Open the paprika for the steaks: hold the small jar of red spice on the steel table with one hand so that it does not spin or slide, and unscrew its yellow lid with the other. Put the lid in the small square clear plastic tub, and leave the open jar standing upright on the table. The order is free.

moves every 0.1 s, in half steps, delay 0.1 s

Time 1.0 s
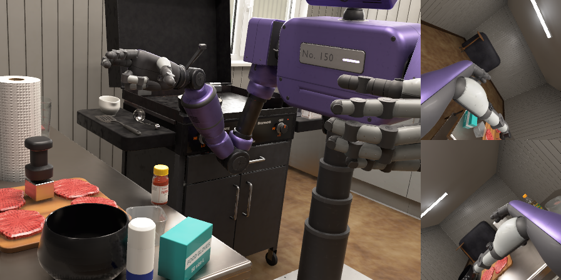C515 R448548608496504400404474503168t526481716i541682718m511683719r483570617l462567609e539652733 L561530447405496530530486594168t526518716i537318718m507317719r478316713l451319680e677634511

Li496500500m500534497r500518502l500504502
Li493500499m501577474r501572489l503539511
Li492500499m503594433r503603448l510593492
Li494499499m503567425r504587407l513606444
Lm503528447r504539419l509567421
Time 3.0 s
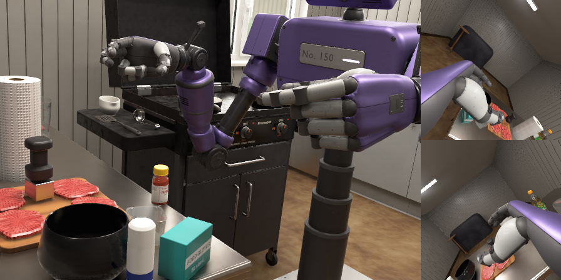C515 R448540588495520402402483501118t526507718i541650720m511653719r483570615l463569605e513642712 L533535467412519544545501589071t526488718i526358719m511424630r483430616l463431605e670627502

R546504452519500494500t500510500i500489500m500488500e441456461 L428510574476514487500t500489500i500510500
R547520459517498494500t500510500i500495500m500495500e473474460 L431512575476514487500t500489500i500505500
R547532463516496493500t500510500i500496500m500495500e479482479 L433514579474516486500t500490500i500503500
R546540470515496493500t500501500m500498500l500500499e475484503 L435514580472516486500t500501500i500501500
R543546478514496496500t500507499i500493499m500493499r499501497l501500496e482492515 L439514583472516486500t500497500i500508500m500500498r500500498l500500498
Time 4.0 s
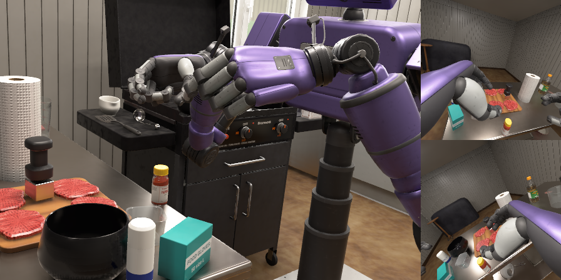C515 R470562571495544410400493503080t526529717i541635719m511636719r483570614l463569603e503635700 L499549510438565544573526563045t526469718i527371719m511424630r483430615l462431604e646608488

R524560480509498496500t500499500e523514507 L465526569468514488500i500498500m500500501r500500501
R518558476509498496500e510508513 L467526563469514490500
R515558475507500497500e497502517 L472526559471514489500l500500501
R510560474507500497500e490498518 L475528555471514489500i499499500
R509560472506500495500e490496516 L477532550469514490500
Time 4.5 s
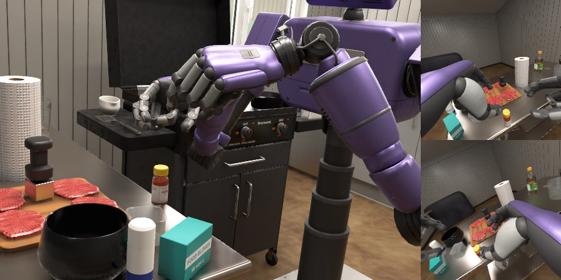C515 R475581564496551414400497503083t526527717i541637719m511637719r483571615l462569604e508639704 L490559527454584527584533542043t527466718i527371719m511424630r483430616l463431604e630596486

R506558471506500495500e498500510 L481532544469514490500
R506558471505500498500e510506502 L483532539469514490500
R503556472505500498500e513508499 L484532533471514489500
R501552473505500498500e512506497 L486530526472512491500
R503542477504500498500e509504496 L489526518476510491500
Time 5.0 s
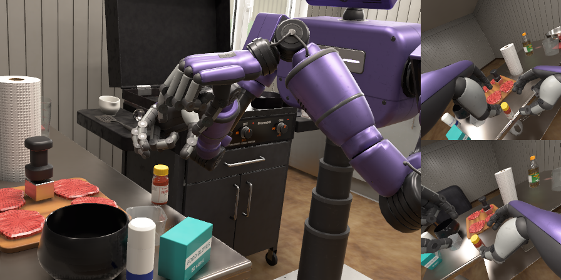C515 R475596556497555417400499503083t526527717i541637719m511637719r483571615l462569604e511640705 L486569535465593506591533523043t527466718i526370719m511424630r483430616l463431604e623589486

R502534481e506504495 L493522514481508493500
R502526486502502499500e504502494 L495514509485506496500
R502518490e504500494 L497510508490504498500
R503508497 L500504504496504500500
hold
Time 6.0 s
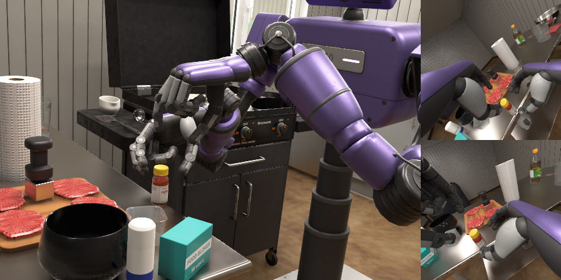C515 R475605552497557418400500504083t526527717i541637719m511637719r483571616l462569604e514642705 L484574536470595493594531512043t527466718i526370719m511424630r483430616l463431604e618584486

R505496502 L504494505
hold
R503498501
hold
hold
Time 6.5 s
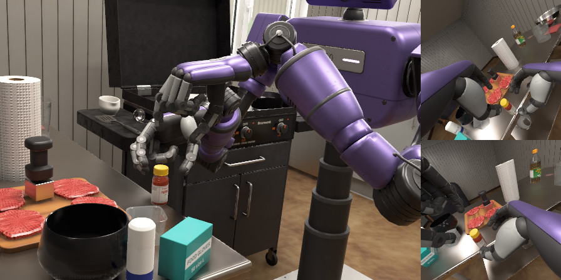C515 R476605552496557418400500504083t526527717i541637719m511637719r483571616l462569604e514642705 L484574536469595494594531512043t527466718i526370719m511424630r483430616l463431604e618584486

R503504492t500505500i500495500m500496500e482490495 L498502501501500497500t500492500i500504500
R502510481t500509500i500491500m500492500e474486492 L496508500502500495500
R500518471t500503500i500499500m500499500l501500499 L491512500501500493500i500504500
R501522464502498499500t501509500i500497500m500497500r500500496l501500496 L488514499502500490500i500504500
R503520463t500503500i500496500m500496500r500500501l501500500e479484483 L488514499502500490500i500504500
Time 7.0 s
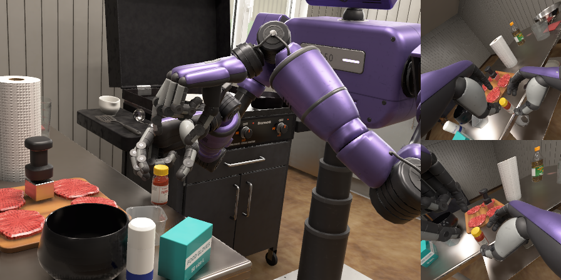C515 R476608547497557418400500504073t526533717i541632719m511632719r483571615l463569604e512641703 L483577536474596495596526512033t527458718i527374719m511424630r483430616l463431604e616584487

R500520467i500496500m500491500r500500501e460474490 L487516500502500490500t500498500i500501500
R499518470t500503500i500496500m500496500e471482489 L485518500502498490500t500494499i500504499m500500497r500500497l501500498
R502512475i500496500m500496500e488492483 L484518499502498490500t500501500i500502500m500499500r499500500l501500500
R503506483 L488516497500500491500t500502500m500500501r500500501
R503502488i500499500m500499500 L488516499500500491500
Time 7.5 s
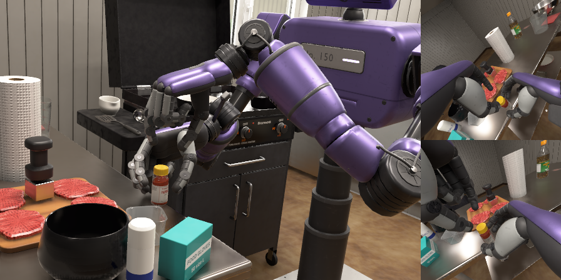C515 R475614538497558418400500504059t527539717i541625719m511624719r483570616l463569604e507637700 L479582535485599497598515513029t527456717i527377719m511424628r482430615l463431604e611581489

Rt500509498i500496499m500496499r500500496l500500497 L488516499502500490500
Rt500506500i500494500m501494500r500500501l500499500 L488518499502500490500
Rt500510501i500490501m501489501r500500501l500500501 L491518500501498493500
Rt499507501i500491501m500490501 L494518501501498493500
Rt499509500i500489500m500490500 L496516502502500495500
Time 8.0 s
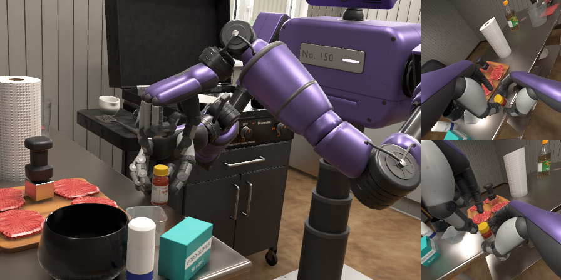C515 R475614537497558418400500504042t527548718i541616720m511615719r483570616l462568604e508637698 L476588535496600499599504514031t527458717i527377719m511424630r483430616l463431604e605578492

Rt500498500i500494500m500501500 L496514502500500496500
Rt501508498i499496499m500496498r500500498l501500498 L498510501
Rt501518495i499493497m499492496r500500495l501501495 L501504502499500498500
Rt502528492i498489496m499488495r500500495 L503502501
Rr500500495l501501496
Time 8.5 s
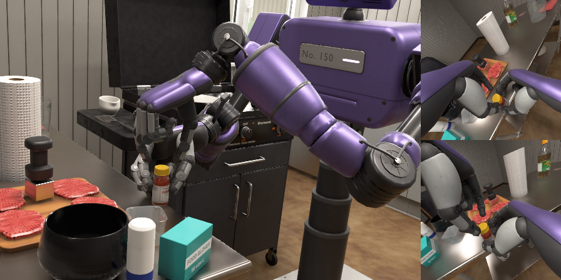C515 R475614537497558418400500504035t526550717i542612719m511612719r483570612l463569600e508637698 L475592535501600500599499513031t527458717i527377719m511424630r483430616l463431604e603578493

Ri498488496m500488496r500500495l501501496
Rr500501495l501501496
Rr500501495l501501496 L501500502t500498500i500503500
Rr500501495l500501496 L503510501t500495499i500505499m500499499r500500498l500500499
L503520503t500499500i499503500m500499500r500500499l500501500
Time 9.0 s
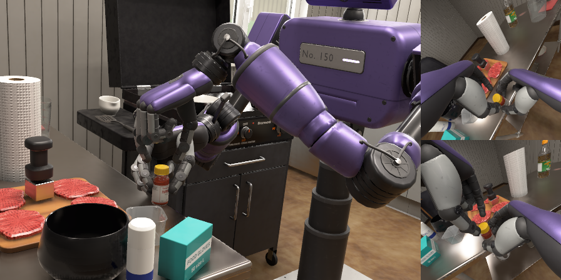C515 R475614537497558418400500504035t526551717i541612719m511611719r483571604l463571594e508637698 L475593534500600500599500513028t527456717i527379719m511424630r483430616l463431604e604578493

Rr499501495l500501496 L503524503t500495499i500505499m500500499r500500498l500500499
L501522502t499502501i499500501m500500501r500500501l500500501
Rm499488496r499502497l500501497 L501516502t500496499i500504499m500500499r500500499l501499499
L503512501t500503501i500499501m500500501r500500501l501500501
Rr500503498l500501499 L503506501i500499500
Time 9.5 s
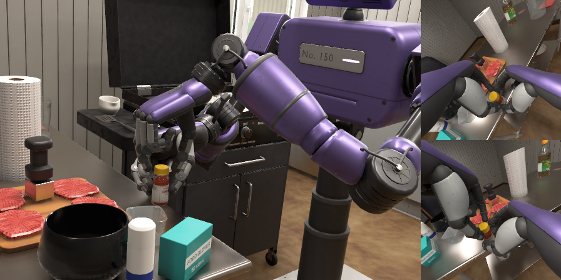C515 R475614537497558418400500504035t527551717i541612719m511611719r482573599l462573590e508637698 L475599535500600500599500513024t527453717i527382719m511424629r483430615l463431604e606582493

hold
Lt500501500
Lt500495500i499505500
Lt500487500i500512500
Lt500488500i500512500
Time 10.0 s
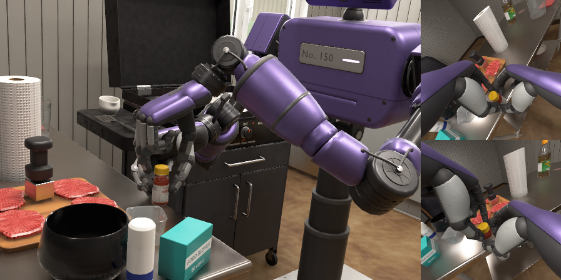C515 R475614537497558418400500504035t527551717i541612719m511611719r483575598l461573589e508637698 L475599535500600500599500513021t526451718i527384720m511424630r483430616l463432605e606582493

Lt500494498i500507498m500500499r500500499l500500499
Lt501486496i502514495m500500495r500500495l500500496
Lt502477493i503523492m500501494l501499495
L503496501501496502500t502476493i504523493m500501494r500500495l502499495
L503496503501482502500t502475493i504523493m500500494r500500495l501499496
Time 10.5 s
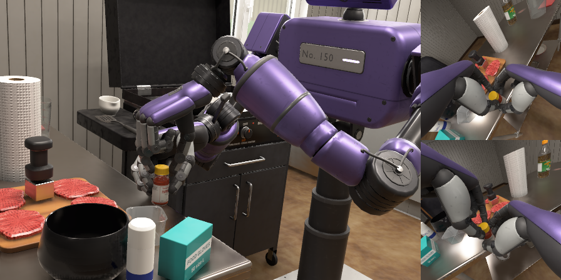C515 R475614537497558418400500504035t527551717i541611719m511611719r483575598l461573589e508637698 L475599535500600500599500514015t526447717i527389719m512424625r483430611l463431600e606582493

L503496503500466500500m500500494r500499495l501499496
L502496504499444498500i503524493m500500495r499499495l500499496
L500496504499424498500t505476493m500500495r499499495l500499496
L500494504497416497500t509476493m500500495r499499495l500499496
L500494504496418495500t512476493i502523493m500500495r500499495l500499496e420468565
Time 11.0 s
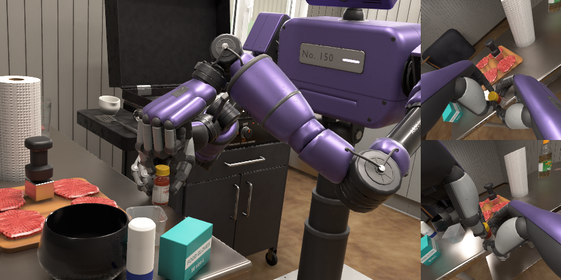C515 R476614536498558418400500503035t524551717i541612719m511612720r483575598l461573589e507637698 L475599534498600503580500560013t518446717i528390719m512424616r483429604l463429594e600585500

L499494507495438494500t513476493m500499496r500498496l500499496e438420519
L501494506495460494500e459382477
L503496501497470493500m499498498r499497498l500498498e468376473
L502494499502472495500t504476493m499498498e474384481
L501494502503472497500e475398494
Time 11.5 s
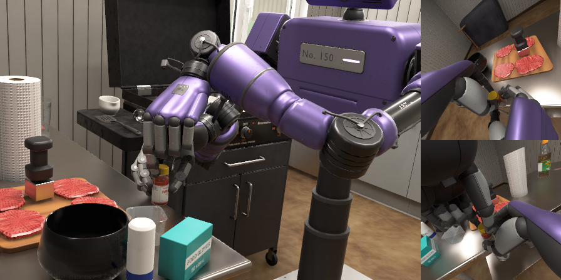C515 R475614537497558418400500504035t526551717i541612719m511612720r483575598l461573589e507637699 L475599535498600499538502592015t527447717i527389719m511422610r482426598l461427589e586558501

L501496502503468497500e472400506
L501496502503458497500e461388525
L501494502503450497500e457386540
L502494504503444497500e453394557
L502496504503432497500e446398580
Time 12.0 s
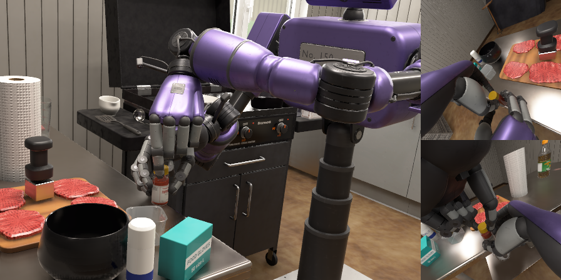C515 R475614537497558418400500504035t526551717i541612719m511612719r483575598l461573589e508637698 L475599535498600499501501600015t527447717i527389719m511421610r482426598l461426589e580534504

Re496498495 L501496502503422497500e440406600
Rt504524494m499487495r499501499e498498495 L501494502503420497500e440428613
L501494502503424497500e443456616
L502494504503434497500e449480611
L502494504502448499500t502483496i502516496r500499500e459496593
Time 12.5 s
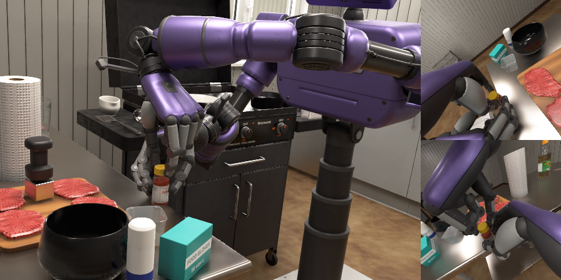C515 R475614536497558418400500504035t526551717i541612719m511611719r482575598l461573589e508637698 L476599534500600500428500569015t527447717i527389719m511421610r482426598l461426589e565508532

L502494504500472500500t501495499i501505499
L503496503500492500500t500501500i500499500r500501500l500500501e483518539
L505496502501504502500t500502500i500498500r500501500l500500501e488518517
L503496503501516502500t500503500i500497500l500500499e494522501
L505500502500538500500t500503500i500496500l500500499e506522475
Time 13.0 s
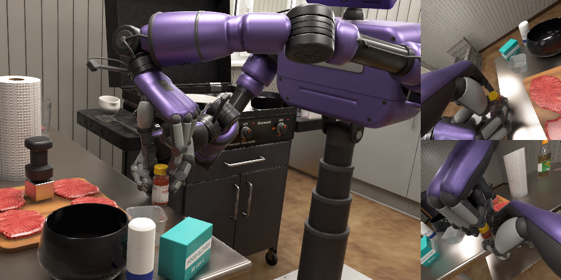C515 R475614537497558418400500504035t527551717i541612719m511611719r482575598l461573589e508637698 L475598535500600500421500561020t527450717i527386719m511421610r483426598l461426589e564506537

L504502500500560500500e521528444
L503500503500576500500i500499500r500499500l501500500e528542426
L503500501500580500500t500502500i500499500m500501503r500501503l502503504
Rt502525493 L501498502501584502500m500503512r500502510l502504510
L502500504503592501500m500502514r500502508l501502506
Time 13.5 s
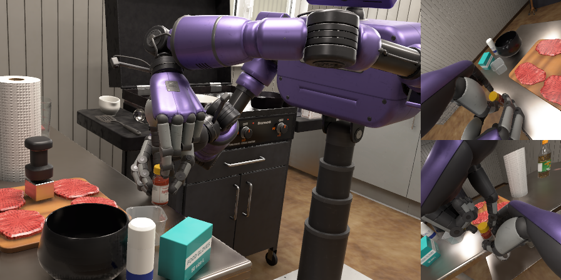C515 R475614536497558418400500504035t527551717i541612719m511611719r482575598l461573589e508637699 L475599534500600499475501597024t527453717i527383719m511422611r483427600l461428591e572507519

L503498503503598501500m500499509r500501505l501502509e573486410
R502498499 L504498500503600501500m500500504r500500504l501501507
L505496502503598503500t499501500m500500504e590506404
L503496503503590503500m500500504r500500504
L505496502505584502500m500500504r500500504l501500502e584530420
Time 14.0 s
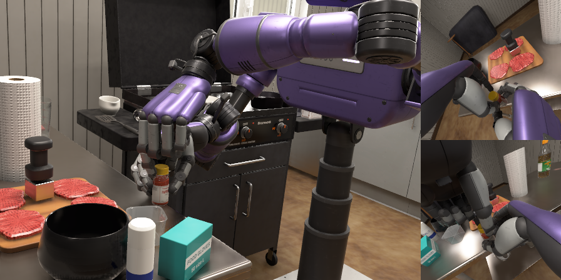C515 R475614536497558418400500504035t527551717i541612719m511611719r482575598l461573589e508637698 L475599534502600498566500576025t526454717i527382720m511425625r483428610l462431603e594501495

L503496501506574504500m500500504
L502496499507564506500r500500503e561540446
L504500500506560504500r500501502
Rt501525493 L503498501506554504500
L502498499506548504500e528542474
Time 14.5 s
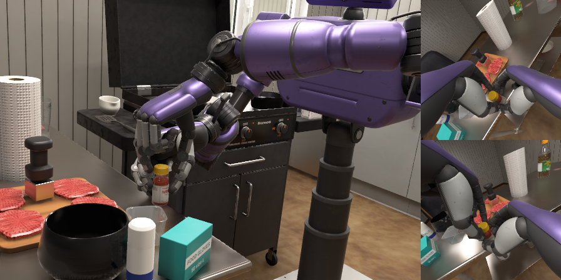C515 R475614536497558418400500504035t527551717i541612719m511611719r482575598l461573589e508637698 L476599535502600498599498516025t526454717i527382720m511425629r483429615l463431604e612505479

L501498497504548505500
L502498499504548505500
L502498499505546502500
L500498500505544502500
L499500503503546503500e477586502
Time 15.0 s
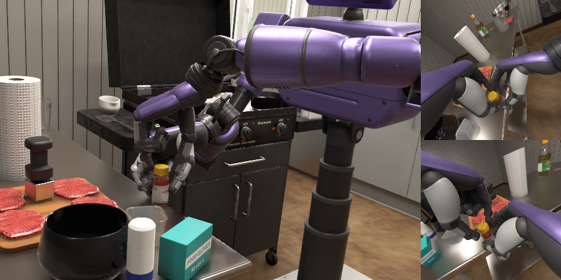C515 R475614536497558418400500504035t527551717i541612719m511611719r482575598l461573589e508637698 L476598535500600499593499464025t526454717i527382720m511425629r483430615l463431604e618515473

L501500502503546501500e467606509
L503502501502548499500t500496500i499505500e455610521
L501502502502554499500e440610536
L502502504504552498500t500496500i499505500e434602548
L503506503503532497500t500496500i500506500
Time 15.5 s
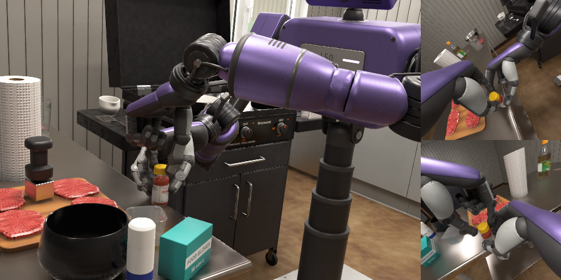C515 R475614536497558418400500504035t527551717i541612719m511611719r482575598l461573589e508637698 L475598535498600500564501423019t526451717i526386720m511425629r483430615l463431604e610540477

L501504502500506496500m499499501
L502498504498474496500t500501500i500502499e503468497
L501498502497448499500t501491498i502510497m500499498r499500498l500500498e531430477
L504496500499442503500t503481495i503518494m500501494r500500495l501500495e531424477
Re494500496 L504496500502448504500t503475493i503523493m500501494r500500495e526446486
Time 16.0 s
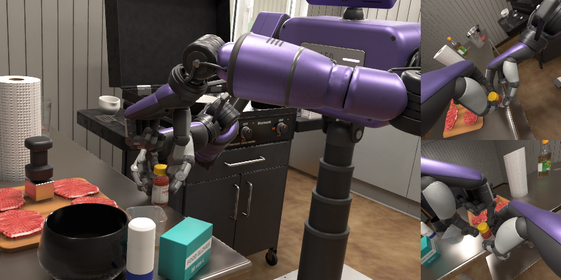C515 R475614536497558418400500503035t526551717i541612719m511611719r482575598l461573589e508637699 L475599535502600499579498438017t526450717i527390719m511423629r483430614l463431603e612533476

L504498500502452504500t503475493i503523493m500500494r500500495l502499496
L503494501499452503500t503475493i503523493m500500494r500499495l501499496e503470501
L503498503498452501500m500500495r500499495l501499496e493456508
L502496504498452501500m500500495r500499495l500499496
L503496503498452501500m500500495r499499495l500499496
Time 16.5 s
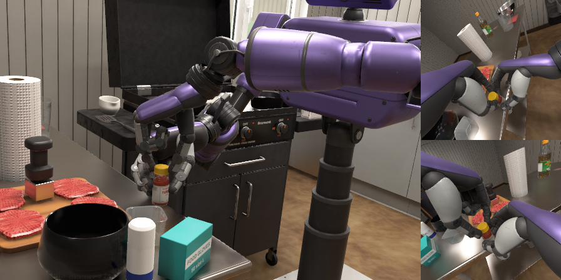C515 R475614536497558418400500504035t527550717i541612719m511611719r482575598l461573589e507637698 L475599534500600501599500483015t526448717i527390719m511424619r483429606l463430596e618516473

L504496500497452499500m500500495r499499495l500499496e470480520
L503498503497452499500m500500495r499499496l500499496
L502498505497446499500t503477494m500499496r500498497l500499497
L502498504497438497500e438488542
L501496502496434495500m500498497r499497498l500499498
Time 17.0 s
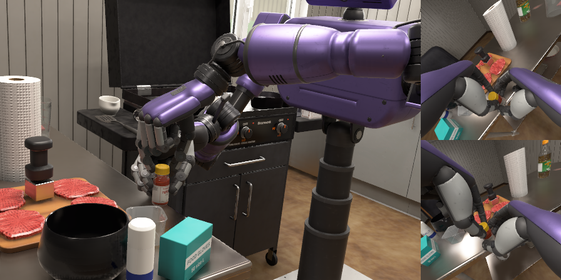C515 R475614536497558418400500504035t526550717i541611719m511611719r482575598l461573589e507637698 L475598534498600502591501540016t526448717i527390719m512423611r483427599l462428590e611507479

L502498504498428495500e412486567
L502498504498420495500
L502496504495412494500t503478494i503522494r500498499e389504594
L502498505496402491500e383510610
L501498506496398491500
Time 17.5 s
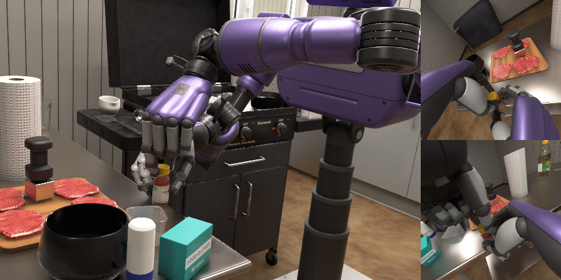C515 R475614536497558419400500504035t526550717i541611719m511611719r482575598l461573589e507637698 L475598534497600503541499591016t527448717i527390719m512421609r482425598l461427589e595504493

L502498508496400491500t502479494i503521494
L503498507497406493500t502481495i503519494e404548616
L502500505498412495500t502482495e422542608
L504502505498418495500i503518495e432520612
L504500505498426496500t501481495e440494615
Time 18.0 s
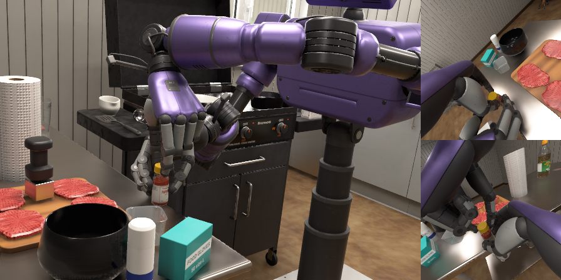C515 R475614536497558418400500504035t526550717i541611719m511611719r482575598l461573589e507637698 L475598534499600501443499582017t528448717i527390719m512421609r483424598l461427589e569510525

L504500505499436498500t500478494i503521494e449494609
L502492505500462500500t501476493i504523493e464500580
L503490503500490500500i504524492e478514543
L505484502e485514525
L505486502e486516522
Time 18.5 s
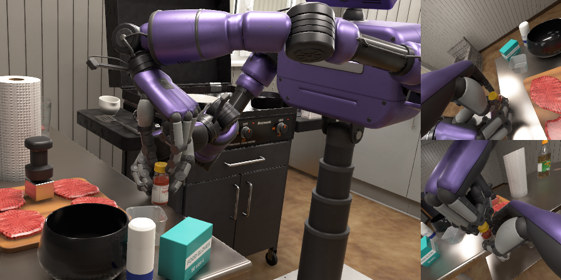C515 R475614536497558418400500504034t526551717i541611719m511611719r482575598l461573589e507637698 L475597534500600500420500560016t528448717i527390719m512421609r483424598l461427589e564505538

L503494503t501476493
hold
hold
hold
Rt501521495i499491498m500490496 L503476503e485508531
